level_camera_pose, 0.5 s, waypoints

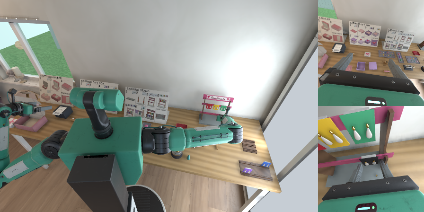R 542 1017 1008, 18 65 73, 97 -2 -22, 53. L -713 607 726, 26 53 81, 95 0 -31, 110. Base. Camera 1096, -1 65 76, 100 2 0
R635754502518565573597498478053 L322652431526553581595500469110 B500500500

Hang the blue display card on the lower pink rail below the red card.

R634747492
